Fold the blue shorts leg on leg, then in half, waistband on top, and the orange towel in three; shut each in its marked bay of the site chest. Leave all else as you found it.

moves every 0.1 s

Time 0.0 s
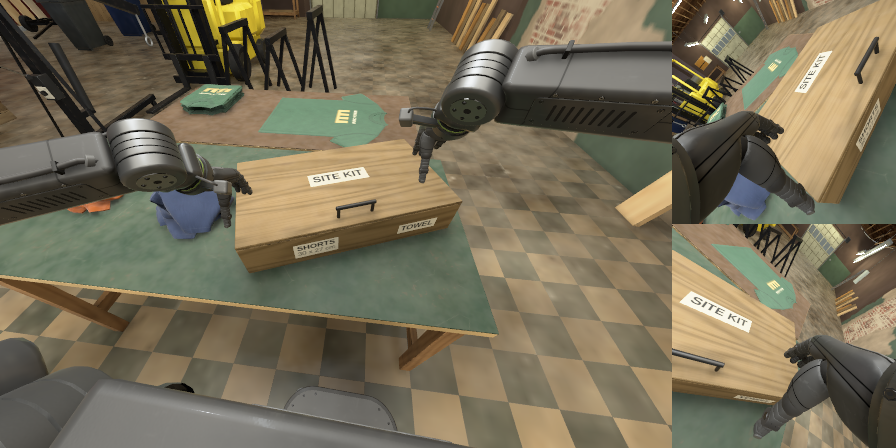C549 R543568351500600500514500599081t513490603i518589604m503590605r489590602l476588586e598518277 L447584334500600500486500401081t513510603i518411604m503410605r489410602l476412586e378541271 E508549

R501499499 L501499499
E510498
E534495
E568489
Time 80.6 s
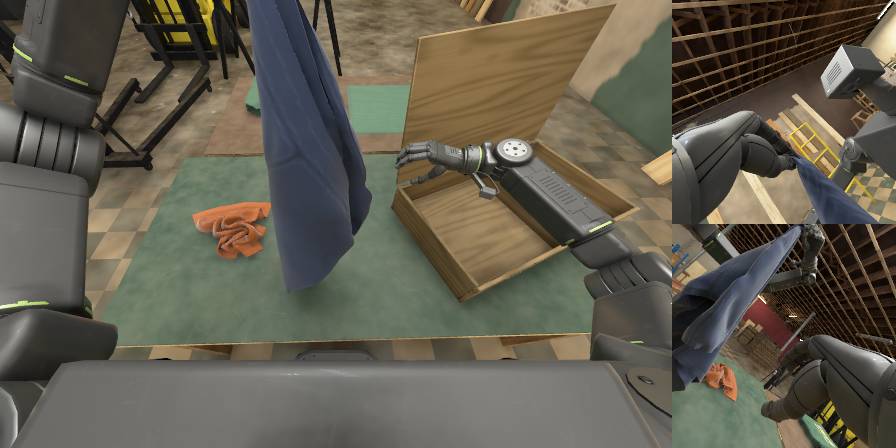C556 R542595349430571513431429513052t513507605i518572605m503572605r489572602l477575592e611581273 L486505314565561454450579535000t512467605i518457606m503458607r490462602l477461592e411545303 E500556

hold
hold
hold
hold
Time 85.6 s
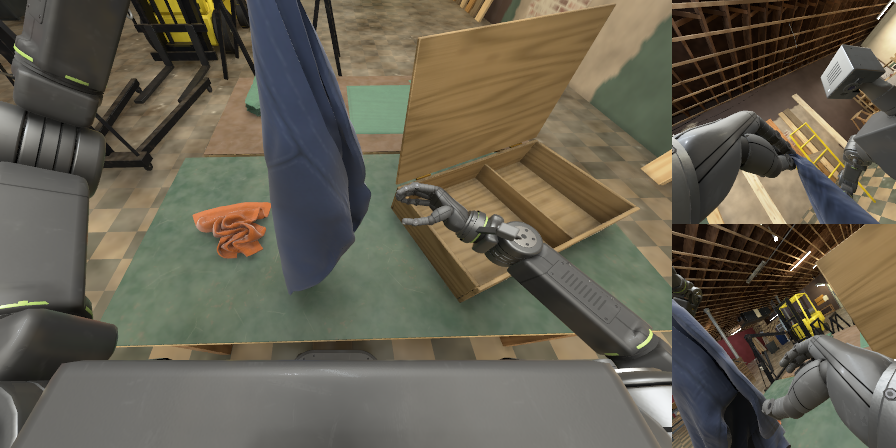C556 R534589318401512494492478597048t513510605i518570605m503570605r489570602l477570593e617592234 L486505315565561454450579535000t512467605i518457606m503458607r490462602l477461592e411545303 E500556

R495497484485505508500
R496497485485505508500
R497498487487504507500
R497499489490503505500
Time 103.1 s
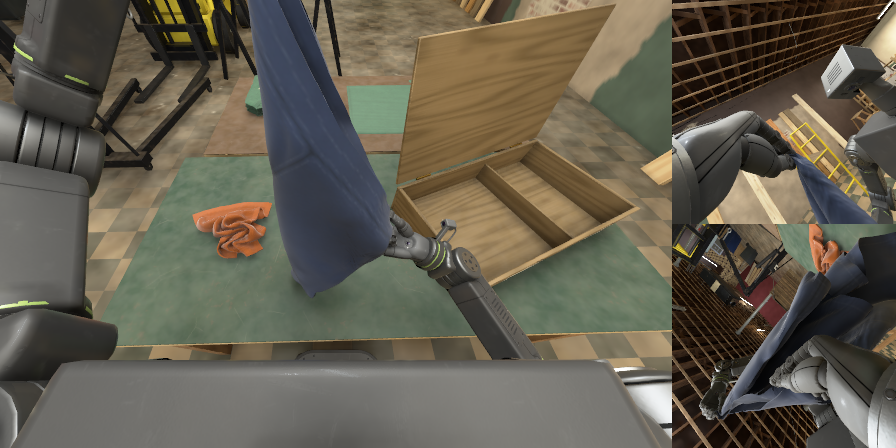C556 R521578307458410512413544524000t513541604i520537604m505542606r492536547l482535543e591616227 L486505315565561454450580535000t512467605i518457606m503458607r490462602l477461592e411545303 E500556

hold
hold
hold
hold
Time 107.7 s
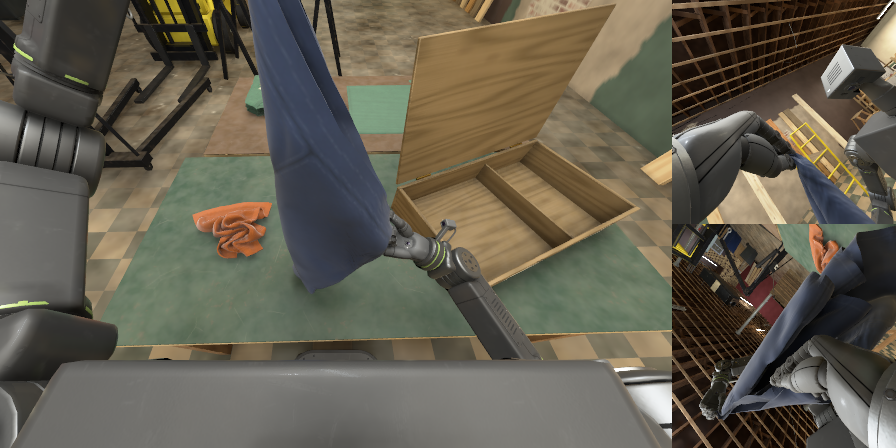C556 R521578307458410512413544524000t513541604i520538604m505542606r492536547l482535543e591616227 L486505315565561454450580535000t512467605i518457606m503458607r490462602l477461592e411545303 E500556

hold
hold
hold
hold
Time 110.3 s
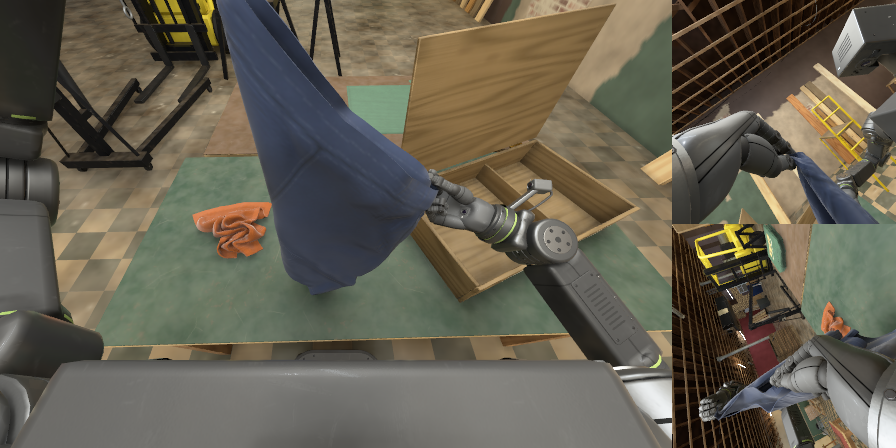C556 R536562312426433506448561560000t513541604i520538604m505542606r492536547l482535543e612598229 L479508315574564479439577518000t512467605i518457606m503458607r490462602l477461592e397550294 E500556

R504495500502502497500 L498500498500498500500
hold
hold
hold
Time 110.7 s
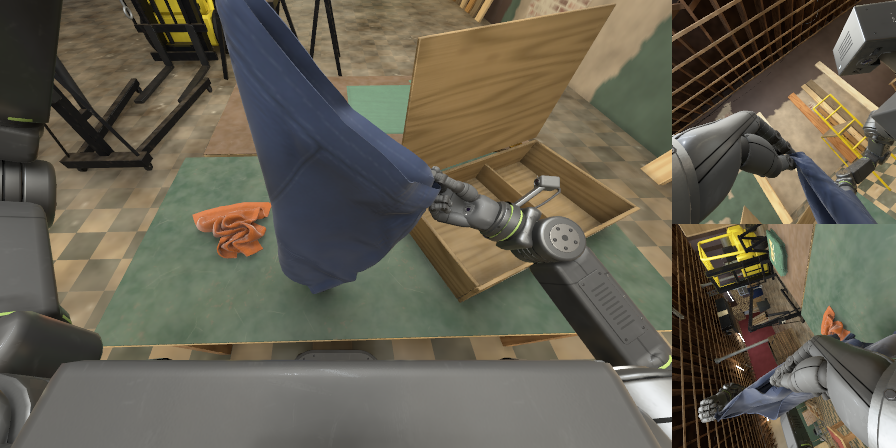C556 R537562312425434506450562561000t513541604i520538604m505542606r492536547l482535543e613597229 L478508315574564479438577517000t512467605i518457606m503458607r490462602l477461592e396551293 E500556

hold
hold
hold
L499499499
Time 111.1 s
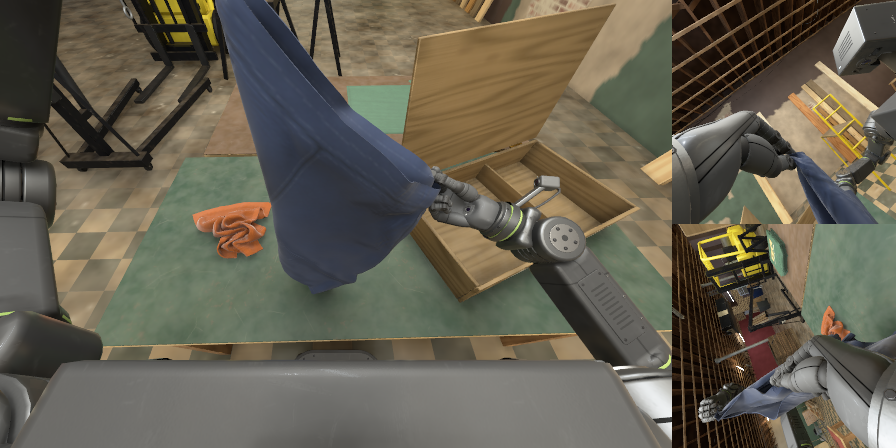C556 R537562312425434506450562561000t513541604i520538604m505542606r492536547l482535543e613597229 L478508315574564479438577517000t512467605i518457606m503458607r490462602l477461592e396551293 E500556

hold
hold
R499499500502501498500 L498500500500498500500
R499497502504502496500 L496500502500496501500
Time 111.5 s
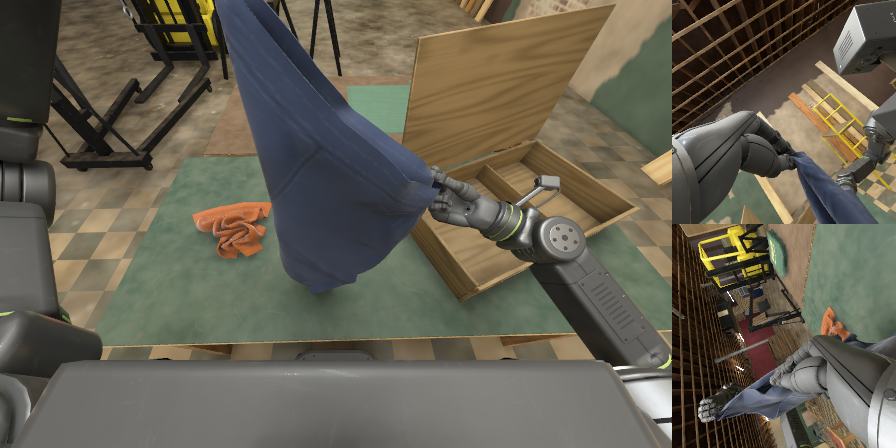C556 R537562312425435505451561562000t513541604i520538604m505542606r492536547l482535543e613597229 L478508315574564480438577517000t512467605i518457606m503458607r490462602l477461592e396551293 E500556

R499495506506504493500 L493501504500494501500
R498493508508505491500 L491502506500492501500
R498493510509506490500 L490504507500491501500
R498493510509506490500 L490504508500491501500
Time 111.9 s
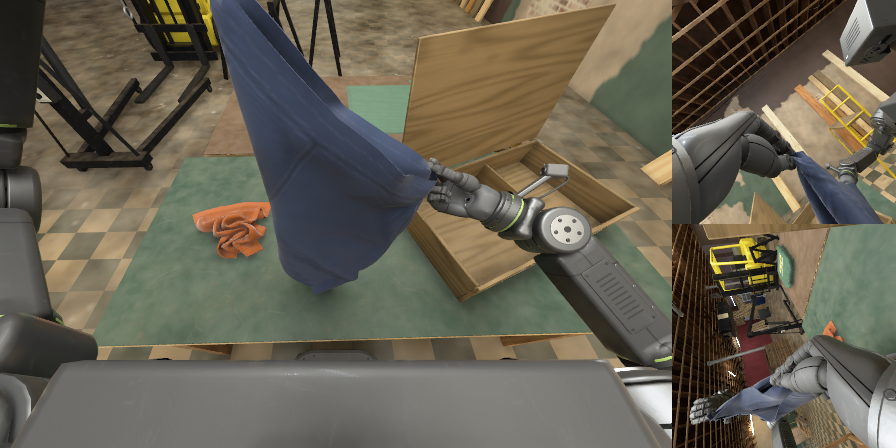C556 R536560316418442504461560570000t514541604i520538604m505542606r492536547l482535543e616593233 L475510318575565487436576511000t512467605i518457606m503458607r490462602l477461592e393551290 E500556

R498492509509506490500 L490504508500491501500
R498492509509506490500 L490504508500491502500
R498492509510506490500 L490505508500490502500
R498492509510506490500 L490505507500491502500
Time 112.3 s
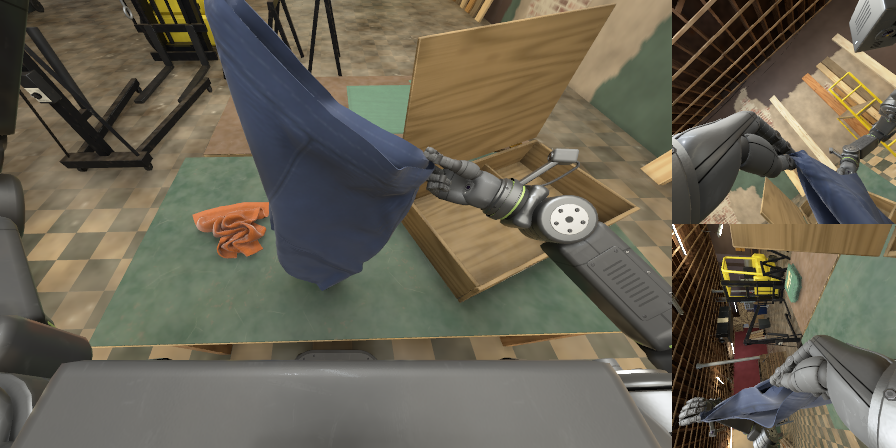C556 R535558319412452504474555579000t514541604i520538604m505542606r492536547l482535543e620587238 L472512322575567496434575503000t512467605i518457606m503458607r490462602l477461592e390551287 E500556

R498492508510506490500 L490505507500491501500
R497493508509506490500 L490505507500491501500
R497493508509506490500 L490505507500490501500
R497492508509506490500 L490506506500490502500
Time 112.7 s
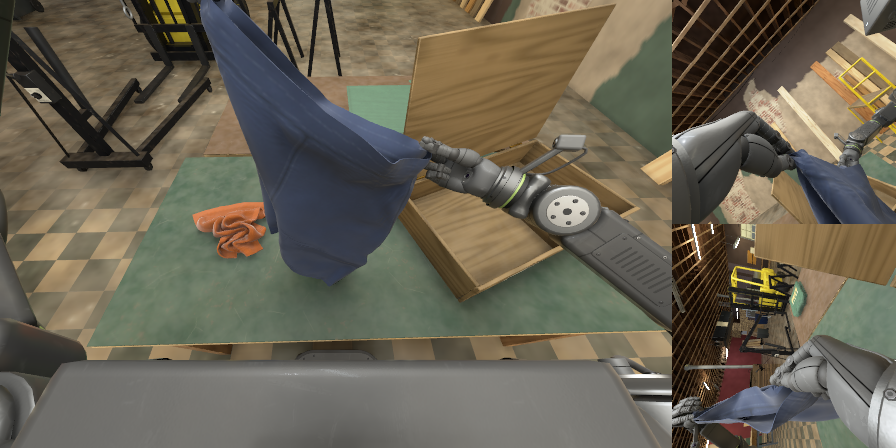C556 R534556323407463506486548587000t514542604i520539604m505542606r492536547l482535543e624577242 L468514325574567504433574495000t512467605i518457606m503458607r490462602l477461592e387551283 E500556

R497492508509506490500i491480487 L490506506500491502500
R497492507510506490500 L490506506500491502500
R498493507509506490500m497478483 L490506506500491501500
R498492506509506490500t507536470m497484487e500492509 L491506506500491501500e491498487
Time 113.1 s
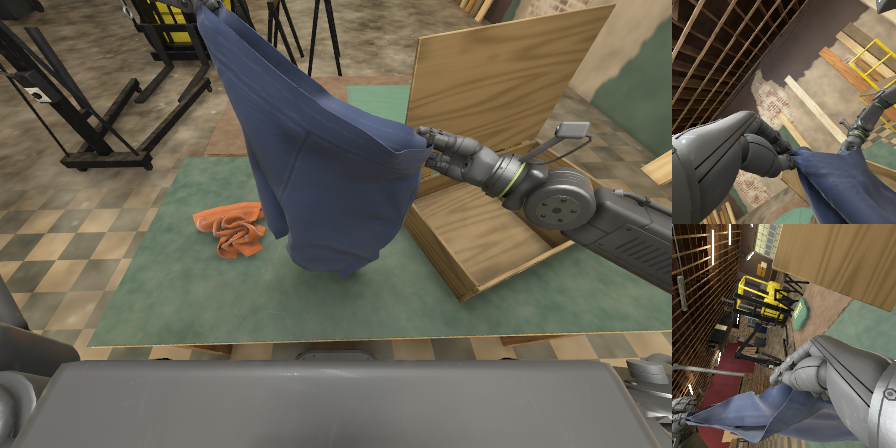C556 R533554326404473508497539592000t514547602i520538604m504533601r492536547l482535543e627563247 L465516328572569512432573488000t512467605i518457606m503458607r490462602l477461592e384551279 E500556

R498492506509506490500m498486489e496513508 L491506505500491501500
R498492507509506490500e493522510 L491506505500491502500
R498493507509506490500e492525511 L490507505500491502500
R497492507510506490500t507535471e492522512 L490507506500491501500
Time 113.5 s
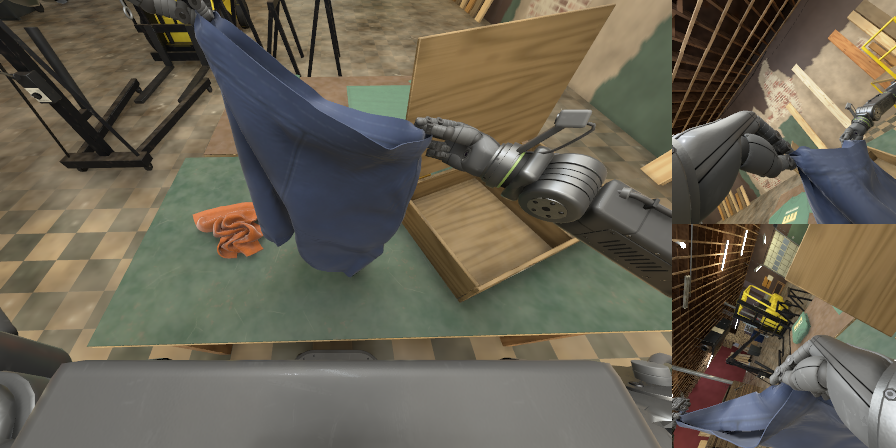C556 R532552329402484513508528596000t514547602i520538604m504533601r492536547l482535543e625568250 L462519331569570519433571480000t512467605i518457606m503458607r490462602l477461592e380550274 E500556

R497492507509506490500e493515513 L490507506500491501500
R496491507509505489500e494509514 L490507505500490501500
R496492506508504488500e495503515 L490508504500490501500
R496492506507503487500e496500516 L490508504500489501500
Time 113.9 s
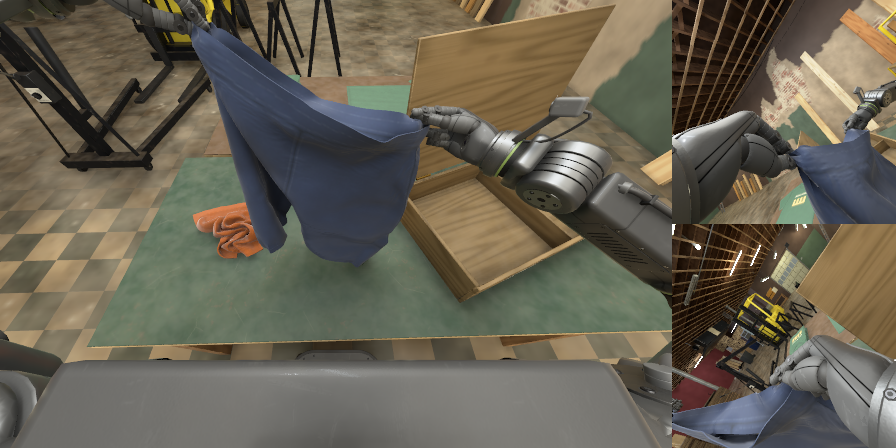C556 R530550332402496517516516597000t514547602i520538604m504532601r492536547l482535543e623572254 L458522333565571527435571472000t512467605i518457606m503458607r490462602l477461592e378550269 E500556

R496492506507502487500e496498516 L490508504499489502500
R497491506507502486500e495498517 L490508505499489502500
R497491506507502486500e495498517 L490509505499489502500
R496491505507502487500e495498517 L491510505499489501500
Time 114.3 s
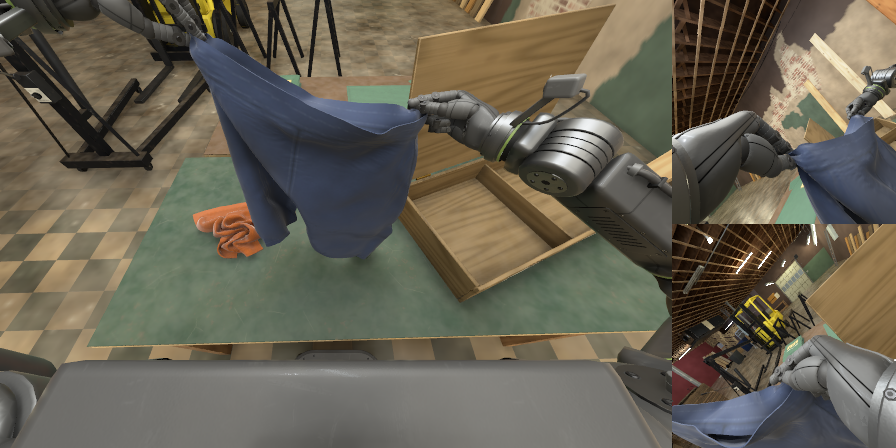C556 R529547335403511520520505598000t514547602i520538604m504532601r492536547l482535543e622572260 L454526336559573535438569463000t512467605i518457606m503458607r490462602l477461592e376550264 E500556

R496492505507502487500 L491510504499489501500
R496491505507502487500 L490510504499489501500
R496491505507502487500 L490510504499489502500
R495492505507503487500 L490510504499489502500
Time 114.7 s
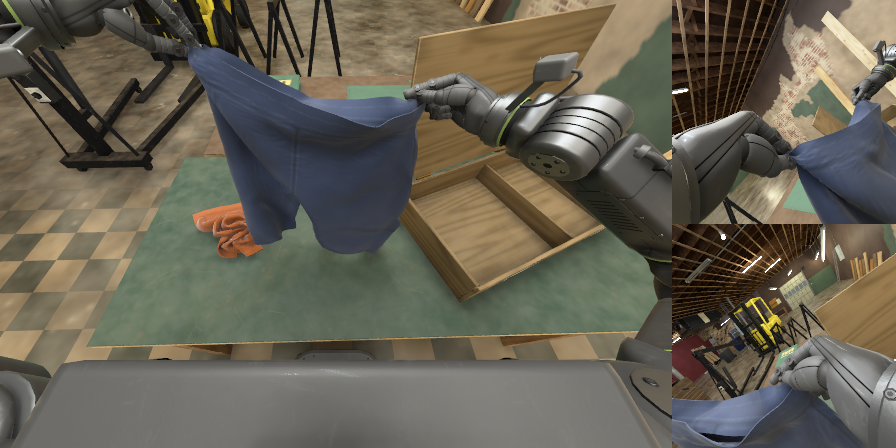C556 R528545337406524524523493597000t514548602i520538604m504532601r492536547l482535543e620570266 L451530338553574541442567454000t512467605i518457606m503458607r490462602l477461592e374549260 E500556

R495492505507503487500 L491511504499489502500
R496492505507503486500 L490511504500489501500
R496491504506502486500 L490512503500489501500
R495491504506502486500 L490512503499489501500
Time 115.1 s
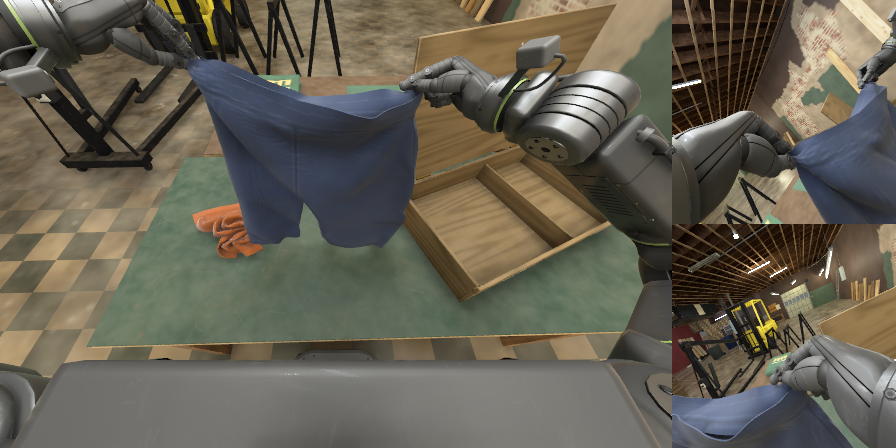C556 R526542340412537529524482595000t514548601i520538604m504532601r492536547l482535543e617569272 L447534340546575547448566446000t512467605i518457606m503458607r490462602l477461592e373549256 E500556

R495491503507502487500 L491512503499489502500
R495492504507502487500 L491512503499490502500
R496493503506502489500 L492510502499491501500
R497494502505502491500i491481488 L493508501500493501500
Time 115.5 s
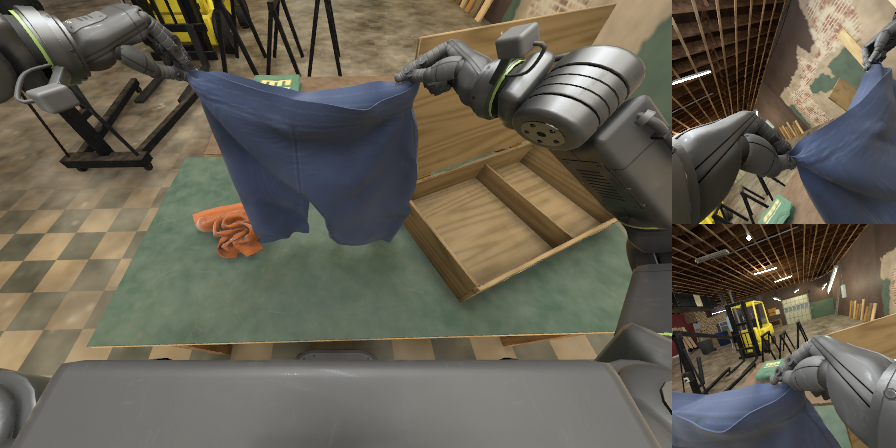C556 R525540342419547534522471593000t514548601i520538604m504532601r492536547l482535543e614567277 L444538342539576551454565439000t512467605i518457606m503458607r490462602l477461592e372549253 E500556

R498495500503501494500 L496505500500495500500
R500497499
hold
hold
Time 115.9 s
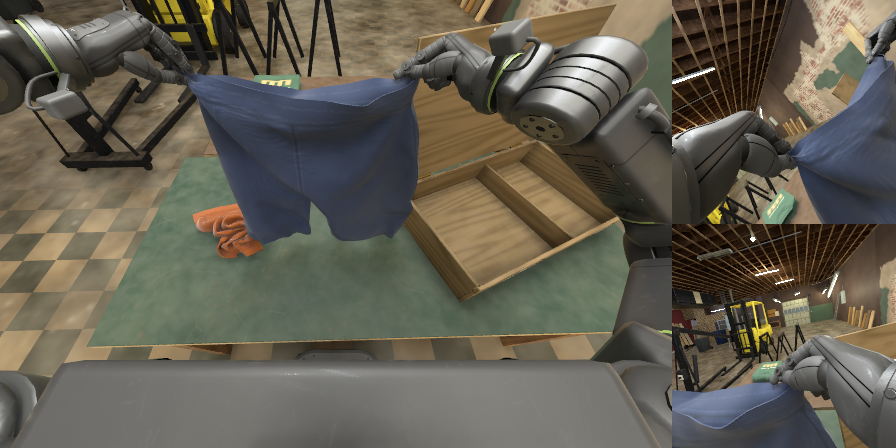C556 R524540342421550536522469592000t514548601i520538604m504532601r492536547l482535543e613566279 L443539342538576553456565438000t512467605i518457606m503458607r490462602l477461592e372549252 E500556

hold
hold
hold
hold
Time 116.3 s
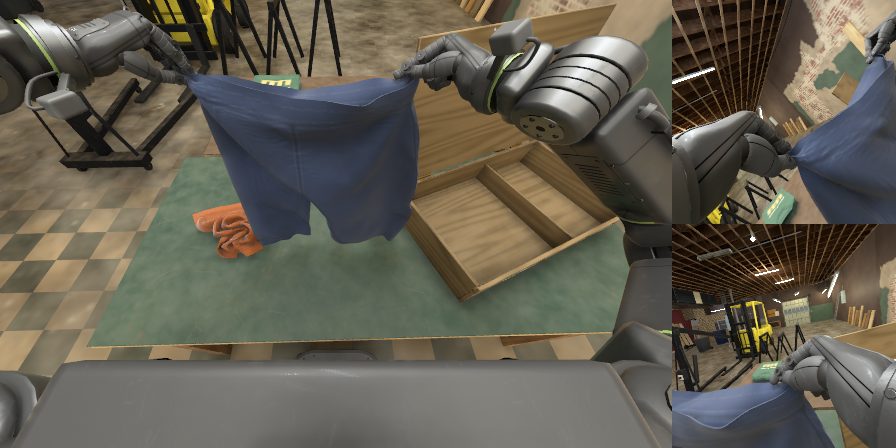C556 R524540342421550535522469592000t514548601i520538604m504532601r492536547l482535543e613566279 L443539342538576553456565438000t512467605i518457606m503458607r490462602l477461592e372549252 E500556

L502499499
hold
hold
hold
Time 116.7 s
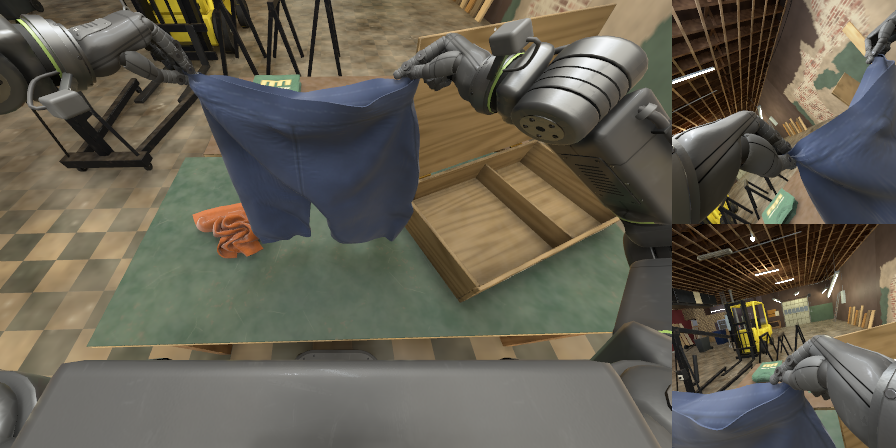C556 R524540342421550535522469592000t514548601i520538604m504532601r492536547l482535543e613566279 L443539343538576553456565438000t512467605i518457606m503458607r490462602l477461592e372549252 E500556

hold
hold
hold
hold
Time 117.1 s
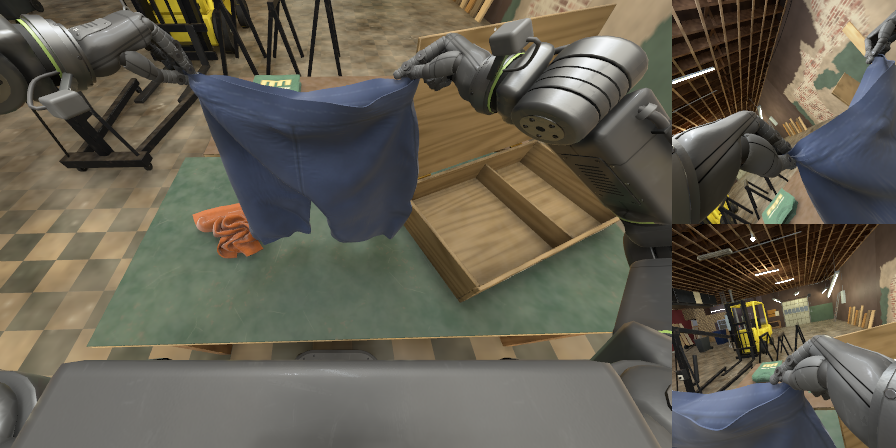C556 R524540342421550535522469592000t514548601i520538604m504532601r492536547l482535543e613566279 L443539343538576553456565438000t512467605i518457606m503458607r490462602l477461592e372549252 E500556

hold
hold
hold
hold
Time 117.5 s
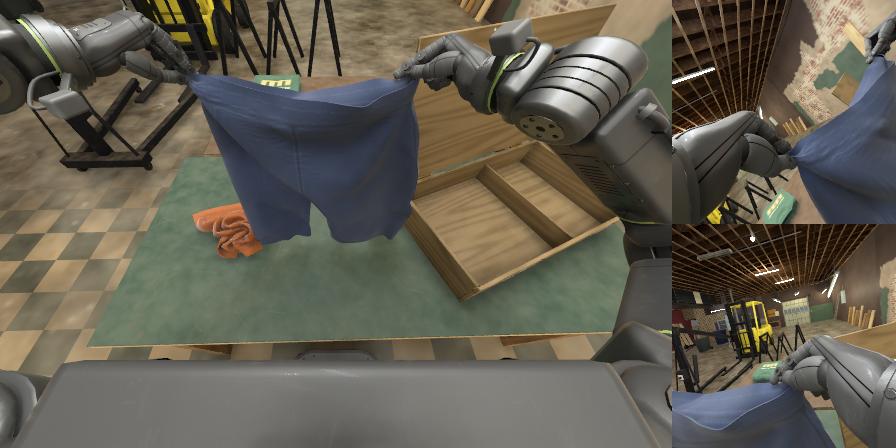C556 R524540342421550535522469592000t514548601i520538604m504532601r492536547l482535543e613566279 L443539343538576553456565438000t512467605i518457606m503458607r490462602l477461592e372549252 E500556

hold
hold
hold
hold
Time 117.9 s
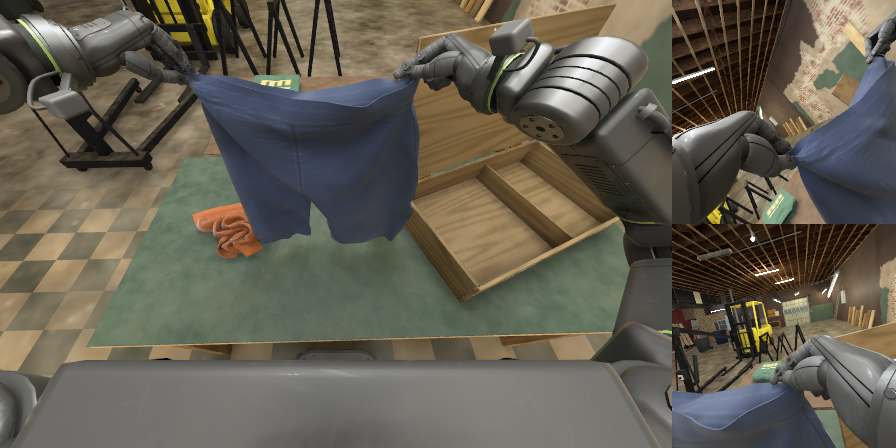C556 R524540342421550535522469592000t514548601i520538604m504532601r492536547l482535543e613566279 L443539343538576553456565438000t512467605i518457606m503458607r490462602l477461592e372549252 E500556

hold
hold
hold
hold
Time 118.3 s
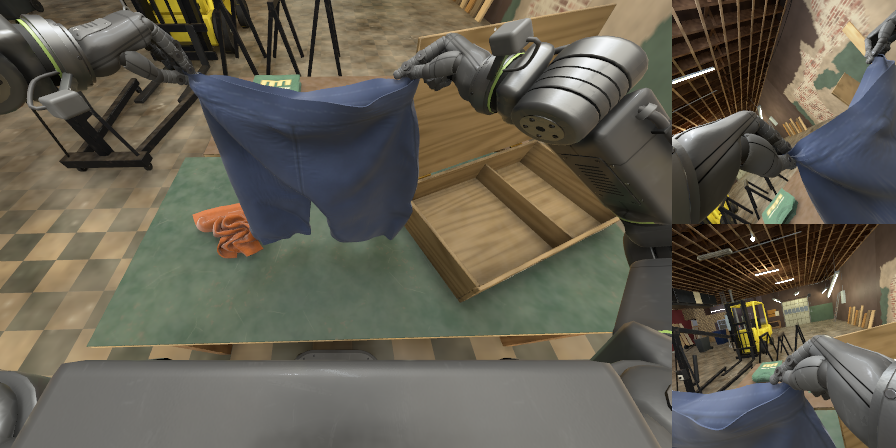C556 R524540342421550535522469592000t514548601i520538604m504532601r492536547l482535543e613566279 L443539343538576553456565438000t512467605i518457606m503458607r490462602l477461592e372549252 E500556

hold
hold
hold
hold
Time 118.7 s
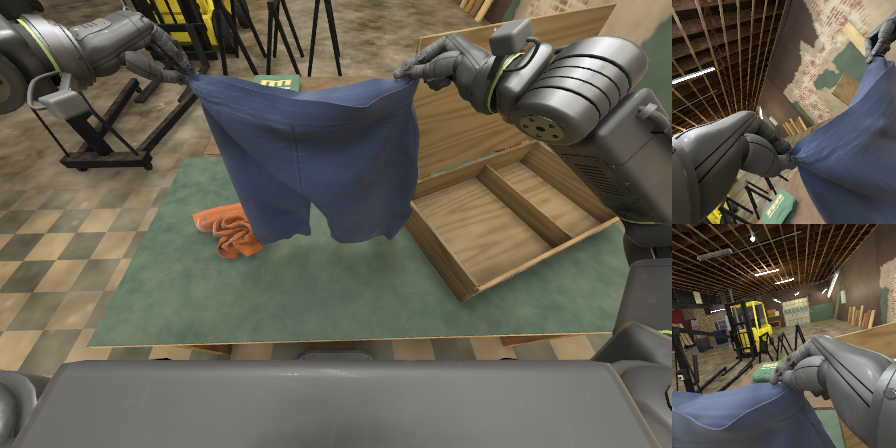C556 R524540342421550535522469592000t514548601i520538604m504532601r492536547l482535543e613566279 L443539343538576553456565438000t512467605i518457606m503458607r490462602l477461592e372549252 E500556

hold
hold
hold
hold
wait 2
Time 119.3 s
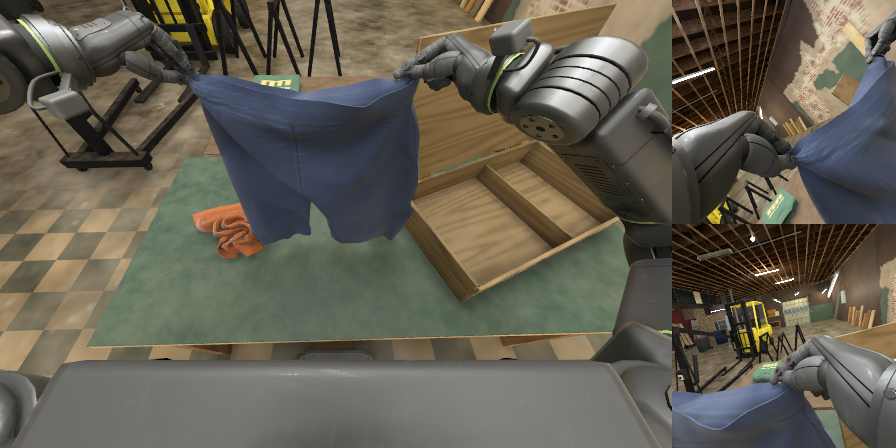C556 R524540342421550535522469592000t514548601i520538604m504532601r492536547l482535543e613566279 L443539343538576553456565438000t512467605i518457606m503458607r490462602l477461592e372549252 E500556

hold
hold
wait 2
E508500
E527500
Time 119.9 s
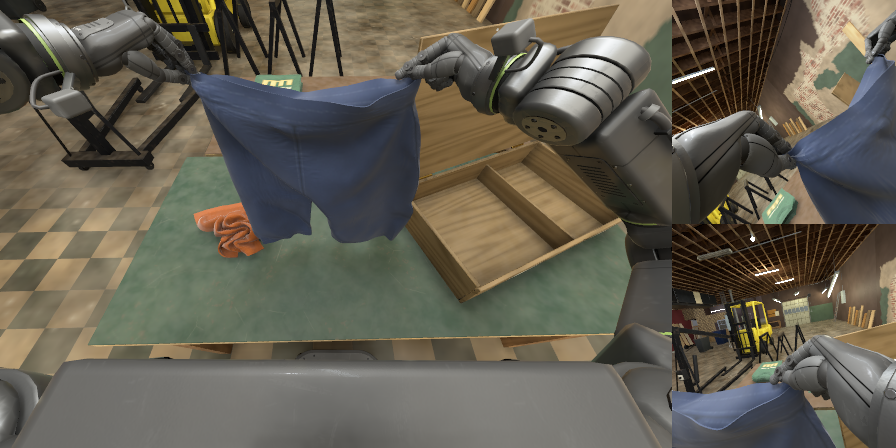C556 R526540342421550537523469592000t514548601i520538604m504532601r492536547l482535543e614566278 L445539343538576552455565438000t512467605i518457606m503458607r490462602l477461592e372549254 E501556

E556499
E588499
L500499498 E618499
E641499
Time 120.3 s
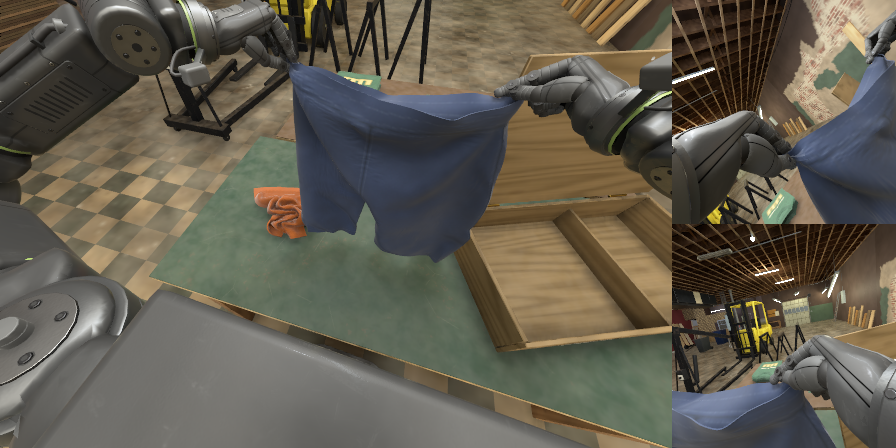C556 R564540324440550563555469577000t514548601i520538604m504532601r492536547l482535543e623566233 L490539355555576535436565459000t512467605i518457606m503458607r490462602l477461592e389549298 E522556

E656498
E663498
E660498
E647498
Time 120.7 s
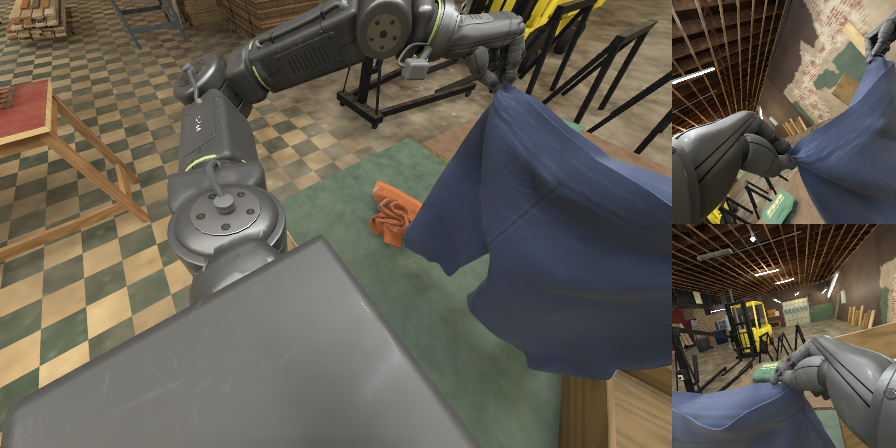C556 R609540263493550586592469526000t514548601i520538604m504532601r492536547l482535543e597566154 L570540334564576493424565508000t512467605i518457606m503458607r490462602l477461592e456549352 E561555

E626498
E598499
E564499
hold
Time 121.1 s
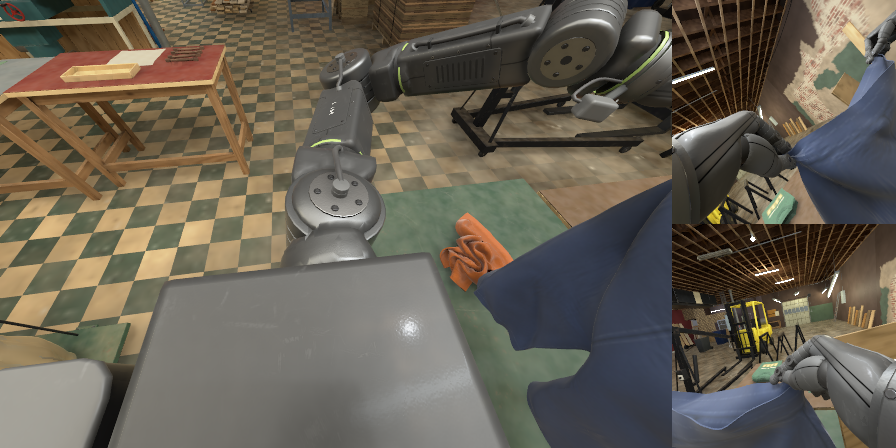C555 R612540217528550582594469487000t514548601i520538604m504532601r492536547l482535543e559566122 L605540297556576468434565538000t512467605i518457606m503458607r490462602l477461592e508549360 E584555

hold
hold
hold
hold
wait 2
